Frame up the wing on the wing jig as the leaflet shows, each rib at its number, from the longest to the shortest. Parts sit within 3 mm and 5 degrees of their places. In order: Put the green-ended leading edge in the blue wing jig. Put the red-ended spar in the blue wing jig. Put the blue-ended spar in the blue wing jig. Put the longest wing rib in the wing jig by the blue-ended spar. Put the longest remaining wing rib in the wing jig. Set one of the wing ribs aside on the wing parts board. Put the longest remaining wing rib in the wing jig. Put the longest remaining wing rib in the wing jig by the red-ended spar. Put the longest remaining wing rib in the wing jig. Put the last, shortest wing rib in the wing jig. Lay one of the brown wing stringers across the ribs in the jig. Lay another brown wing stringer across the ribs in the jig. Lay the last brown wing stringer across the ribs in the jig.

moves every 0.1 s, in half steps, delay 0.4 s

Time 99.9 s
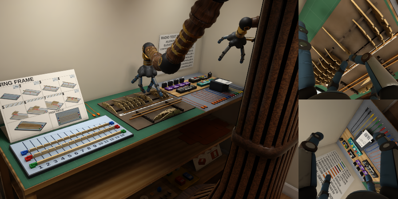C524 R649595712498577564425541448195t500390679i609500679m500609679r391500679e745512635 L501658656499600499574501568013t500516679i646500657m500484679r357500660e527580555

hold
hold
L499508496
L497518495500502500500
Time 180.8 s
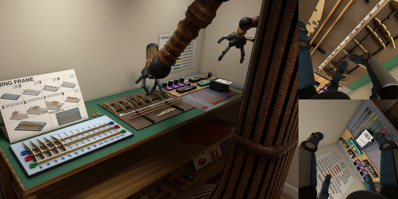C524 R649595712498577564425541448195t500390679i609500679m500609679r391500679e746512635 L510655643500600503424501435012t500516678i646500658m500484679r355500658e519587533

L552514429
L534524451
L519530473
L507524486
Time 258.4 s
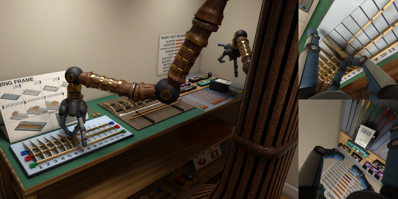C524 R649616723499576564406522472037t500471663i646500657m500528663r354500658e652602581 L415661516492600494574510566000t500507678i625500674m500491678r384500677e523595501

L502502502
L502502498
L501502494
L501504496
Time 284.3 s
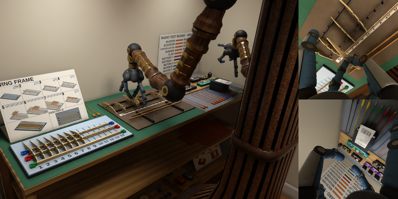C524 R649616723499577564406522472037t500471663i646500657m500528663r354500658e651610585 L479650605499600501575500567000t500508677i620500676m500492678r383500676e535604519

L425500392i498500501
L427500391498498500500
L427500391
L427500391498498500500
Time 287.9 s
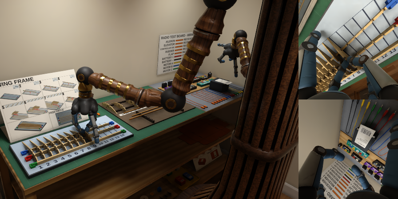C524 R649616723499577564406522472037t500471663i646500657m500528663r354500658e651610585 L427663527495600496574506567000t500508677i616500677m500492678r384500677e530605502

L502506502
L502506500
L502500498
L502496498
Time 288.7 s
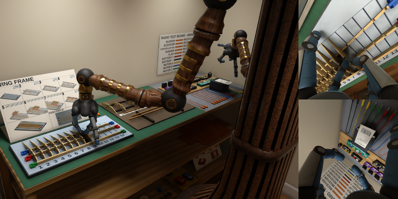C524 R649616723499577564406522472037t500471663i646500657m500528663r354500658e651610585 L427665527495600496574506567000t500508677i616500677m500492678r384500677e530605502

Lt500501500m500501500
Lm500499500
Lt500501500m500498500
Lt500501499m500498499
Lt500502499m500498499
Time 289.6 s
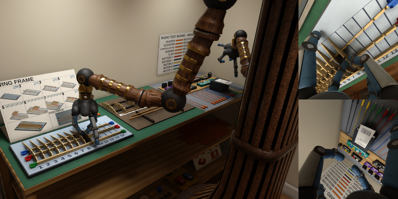C524 R649616723499577564406522472037t500471663i646500657m500528663r354500658e651610585 L427665527495600496574506567003t500512678i616500677m500489678r384500677e530605502

L502488500t500502501i517500490m500498501r481500489
L502482498i516500489r484500489
L502476498i514500490r488500490
L500472500i510500492r492500493
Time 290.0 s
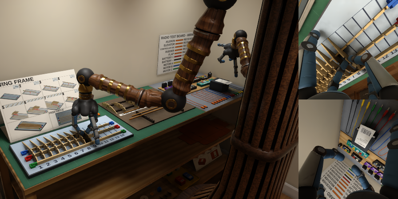C524 R649616723499577564406522472037t500471663i646500657m500528663r354500658e651610585 L427664527495600496574506567008t500514678i626500672m500486678r374500672e530605502

L512468510i505500495
L530466526i502500498r497500497
L550472542500510500500i503500497
L565482555500524498500i503500497m500499500r499500499
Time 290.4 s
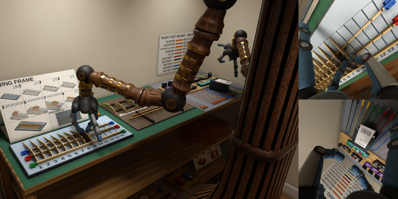C524 R649616723499577564406522472037t500471663i646500657m500528663r354500658e651610585 L427660527495600496574506567010t500515678i644500660m500485679r357500660e530605502

L568490559497538497500i505500496
L561496554497548497500
L553500546499552496500i504500497
L550500542499554496500i501500499
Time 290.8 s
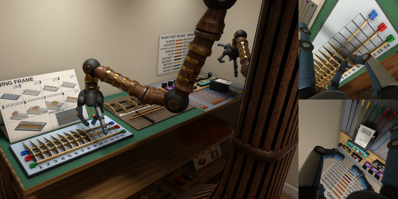C524 R649616723499577564406522472037t500471663i646500657m500528663r354500658e651610585 L437654535495600497580506560010t500515678i643500661m500485679r355500658e536607503

L545500539499554496500
L543500536499554496500
L540500534499554496500
L540500532500554498500i502500498
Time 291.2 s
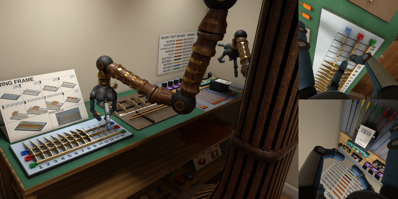C524 R649616723499577564406522472037t500471663i646500657m500528663r354500658e651610585 L449653547495600496597505525011t500515678i647500657m500484679r354500657e542608504

L537498531500552498500
L537498531499552496500
L536500531499554496500i503500497
L534500532500554498500
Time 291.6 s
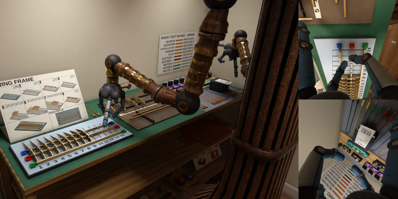C524 R649616723499577564406522472037t500471663i646500657m500528663r354500658e651610585 L458654555496600497598504483011t500515678i644500659m500484679r354500657e547609504

L532498532500554498500
L528498535500554498500
L523500538500552498500
L519500541500552498500
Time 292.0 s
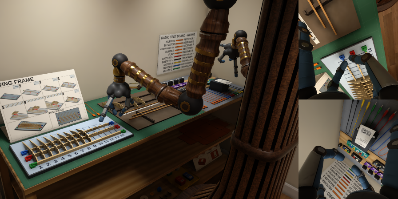C524 R649616723499577564406522472037t500471663i646500657m500528663r354500658e651610585 L466653562497600498583501444011t500515678i644500660m500484679r354500657e549609504

L511498543500554498500
L501498543500554498500
L495500544502552498500
L489500543502552498500e456490512
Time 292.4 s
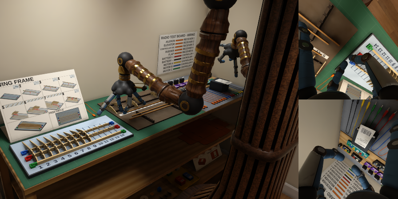C524 R649616723499577564406522472037t500471663i646500657m500528663r354500658e651610585 L471654571498600498553500415011t500515678i644500660m500484679r354500657e549609506

L480498541500554498500
L472498539502554498500
L468498542502554500500
L466498540502552500500
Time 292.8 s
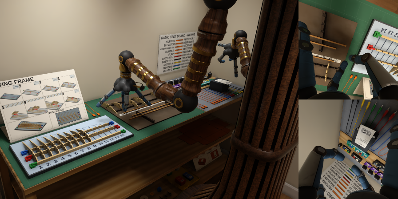C524 R649616723499577564406522472037t500471663i646500657m500528663r354500658e651610585 L470654581499600499515499401011t500515678i644500660m500484679r354500657e541608509

L462498543502552500500
L458498544502554500500
L455498549502554500500
L449498556502552500500
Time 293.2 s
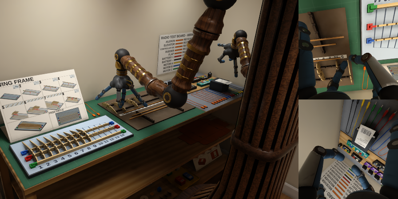C524 R649616723499577564406522472037t500471663i646500657m500528663r354500658e651610585 L463654590499600499473499404011t500515678i644500660m500484679r354500657e529604513

L444500562502542500500
L440506564502524500500
L450516554
L470524533504502501500
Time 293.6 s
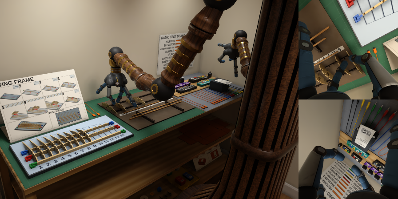C524 R649616723499577564406522472037t500471663i646500657m500528663r354500658e651610585 L453654602500600499436499423011t500515678i644500660m500484679r354500657e515597519

L487524515
L497518503
L502510498
hold
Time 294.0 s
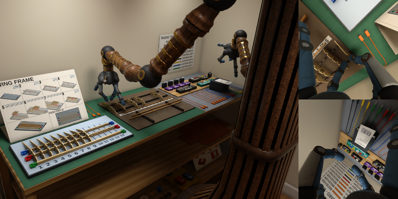C524 R649616723499577564406522472037t500471663i646500657m500528663r354500658e651610585 L443658614501600499427500431011t500515678i644500660m500484679r354500657e503588529

hold
hold
hold
hold
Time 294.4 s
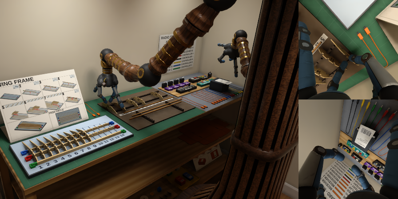C524 R649616723499577564406522472037t500471663i646500657m500528663r354500658e651610585 L442661614500600500428501431011t500515678i644500660m500484679r354500657e503588529

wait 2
L500502498
L500508500
L501510504500498500500
L501510504
L500514502
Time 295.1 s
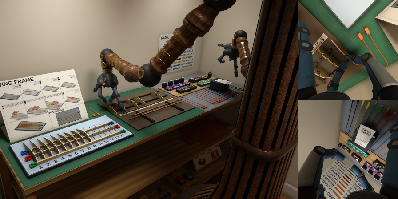C524 R649616723499577564406522472037t500471663i646500657m500528663r354500658e651610585 L442661614500600500428501431011t500515678i644500660m500484679r354500657e503588529

L502518498
L502514498
L502510498
hold
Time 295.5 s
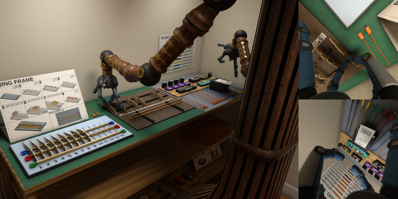C524 R649616723499577564406522472037t500471663i646500657m500528663r354500658e651610585 L442664615500600500428500430011t500515678i644500660m500484679r354500657e503587530

hold
hold
Lt500496500i502500498m500505500
hold
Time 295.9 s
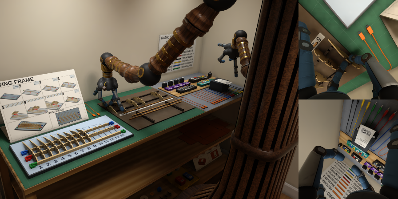C524 R649616723499577564406522472037t500471663i646500657m500528663r354500658e651610585 L442666615500600500428501430011t500515678i644500660m500484679r354500657e503588531

Lt500496501m500505500
Lt500496501i503500497m500506500
Lt500495500m500505500
Lt500494496m500508495r501500501
Lt500483488i500500499m500525481r505500504
Lt500473479i497500503m500539466r507500506
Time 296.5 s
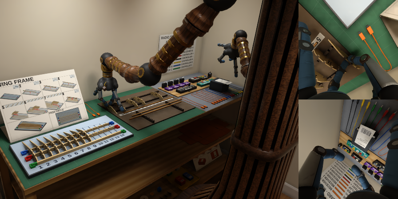C524 R649616723499577564406522472037t500471663i646500657m500528663r354500658e651610585 L442666615500600500428501430003t500511679i642500661m500489679r354500657e503588531

Lt500470477i494500505m500543462r508500506
Li494500505r508500506
L502492498i493500505r508500506
L502478498i494500504r508500505
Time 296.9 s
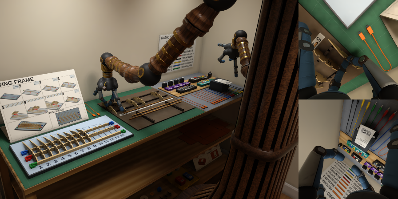C524 R649616723499577564406522472037t500471663i646500657m500528663r354500658e651610585 L442666615500600500428501430000t500509678i640500663m500491678r357500659e503588531

L503460495i496500503r508500505
L507440492i495500503r508500505
L520430477500492500500t500472478r508500505
L538428457500478500500i498500501r508500504
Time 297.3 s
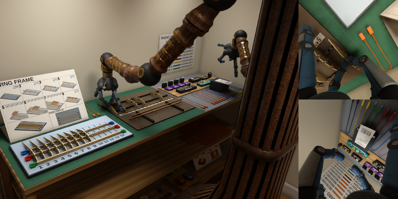C524 R649616723499577564406522472037t500471663i646500657m500528663r354500658e651610585 L442665615500600500428501430000t500508678i633500669m500491678r366500667e503588530

L549440442498464498500i497500501r508500504
L551456442498452498500i496500502r507500504
L548468447500446498500
L545476451498444498500i495500503r503500502
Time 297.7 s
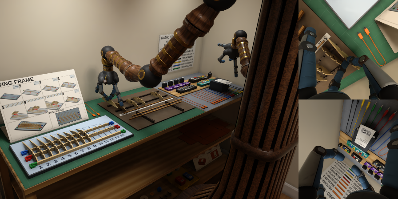C524 R649616723499577564406522472037t500471663i646500657m500528663r354500658e651610585 L445652612500600501432500427000t500508678i627500672m500491678r376500673e507592525

L541480452498444498500
L539480455498444498500
L533484464498454498500
L522490477500470498500
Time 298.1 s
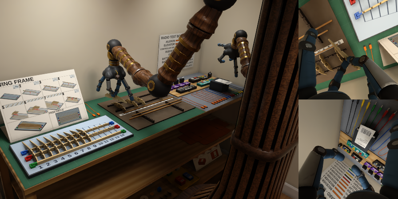C524 R649616723499577564406522472037t500471663i646500657m500528663r354500658e651610585 L455643600500600501462501407000t500508677i623500674m500491678r383500677e519599519

L513494485500480498500e492500483
L510494488498484500500e473496469
L507494486498484500500e468494466
L509494486500484498500e472494467
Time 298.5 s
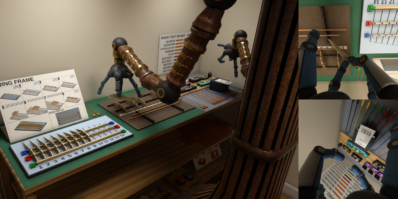C524 R649616723499577564406522472037t500471663i646500657m500528663r354500658e651610585 L463639591500600501499501400000t500508677i620500676m500491678r384500677e527603515

L511494485502484498500e474494467
L515492482502478500500e471492461
L518490478500472500500e470490455
L519490473500468498500e470490455
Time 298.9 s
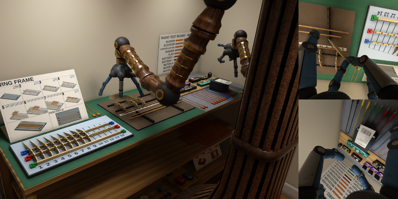C524 R649616723499577564406522472037t500471663i646500657m500528663r354500658e651610585 L465638589499600500512500401000t500508677i620500676m500491678r384500677e523602508

L519488467502460498500e473488451
L520488459502452498500e475488444
L516488451500448498500e480488445
L509492449500446498500e487490450
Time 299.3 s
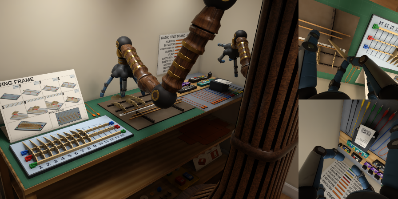C524 R649616723499577564406522472037t500471663i646500657m500528663r354500658e651610585 L468636585499600500530500405000t500508677i620500676m500491678r384500677e518601499

L499496451500444498500e496494456
L491500451500444498500e505498466
L483504452500446498500e501496467
L476508456500446498500e485486460
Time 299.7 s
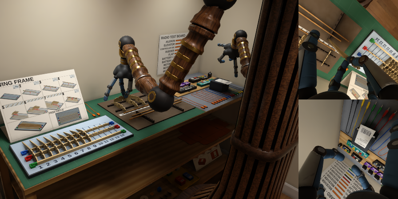C524 R649616723499577564406522472037t500471663i646500657m500528663r354500658e651610585 L472634576499600500562501422000t500508677i620500676m500491678r384500677e515599486

L470510457500446500500e472478455
L465512461500446500500e467472454
L463514463500446500500e463470455
L463516463502446500500e461466455
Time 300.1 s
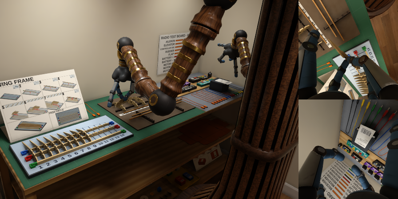C524 R649616723499577564406522472037t500471663i646500657m500528663r354500658e651610585 L470635566499600500589501455000t500508677i620500676m500491678r384500677e516598477

L461516463502444500500e463464455
L459514462500444500500e467464460
L456516458500446500500e490484475
L453518455502446500500t500472479m499543462e515508493
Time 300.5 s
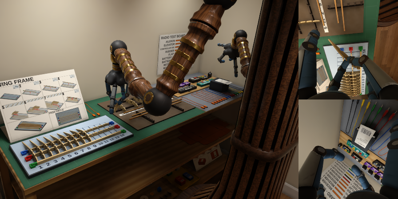C524 R649616723499577564406522472037t500471663i646500657m500528663r354500658e651610585 L462638558499600500600501495000t500508677i620500676m500491678r384500677e508592467

L448522452502446500500e523516501
L443526445500446500500e519512504
L438532442498458502500e510504500
L438538442498478502500e498496492
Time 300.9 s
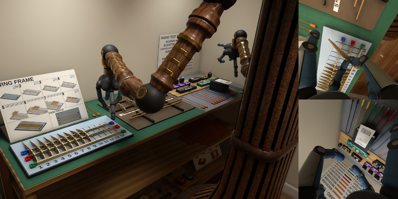C524 R649616723499577564406522472037t500471663i646500657m500528663r354500658e651610585 L452642549500600500593500537000t500508677i620500676m500491678r384500677e506589461

L451542453500492502500e494494491
L471542472
L489534488
L500520498
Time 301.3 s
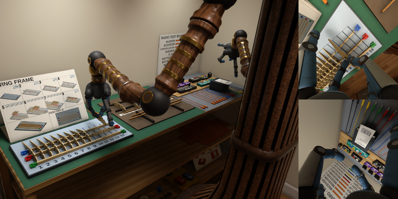C524 R649616723499577564406522472037t500471663i646500657m500528663r354500658e651610585 L439649537500600500574500567000t500508678i620500676m500491678r384500677e509590461

L504508501
hold
L502498500
hold
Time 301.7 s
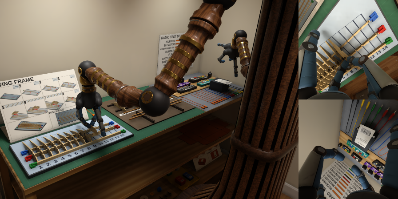C524 R649616723499577564406522472037t500471663i646500657m500528663r354500658e651610585 L432658532500600500573500569000t500508678i620500676m500491678r384500677e509590461

hold
hold
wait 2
L504498501
hold
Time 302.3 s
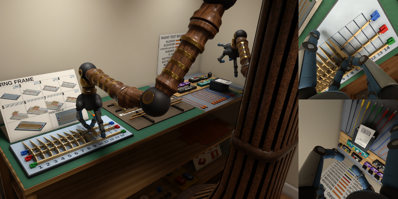C524 R649616723499577564406522472037t500471663i646500657m500528663r354500658e651610585 L433659532500600500573500568000t500508678i620500676m500491678r384500677e509590461

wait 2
L502504502499502504500
L501510504500506508500
L502514502
L502514498
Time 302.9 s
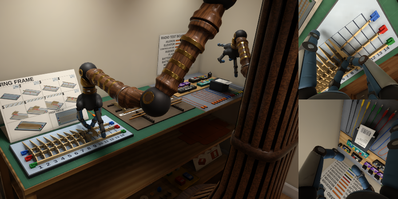C524 R649616723499577564406522472037t500471663i646500657m500528663r354500658e651610585 L433659532500600500573500568000t500508678i620500676m500491678r384500677e509590461

L502512498t500473480m499543461
L502508500
L502504502
L502502502
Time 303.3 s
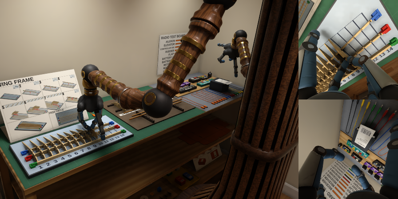C524 R649616723499577564406522472037t500471663i646500657m500528663r354500658e651610585 L433662532496600500575503566000t500508678i620500676m500491678r384500677e511591461

L502502498
L501502496
L502502498
L502504502
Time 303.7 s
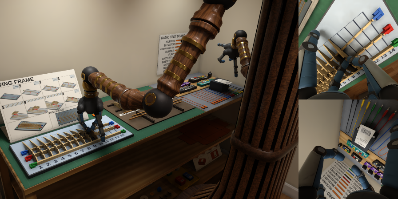C524 R649616723499577564406522472037t500471663i646500657m500528663r354500658e651610585 L433663533496600500575503566000t500508678i620500676m500492678r384500677e511591461

L502504502
L502504500
L503500497
L504496499
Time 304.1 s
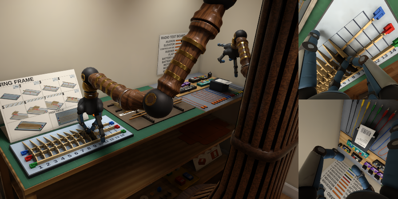C524 R649616723499577564406522472037t500471663i646500657m500528663r354500658e651610585 L433664532496600500575503566000t500508678i620500676m500492678r384500677e512592461

L502496500
hold
hold
hold
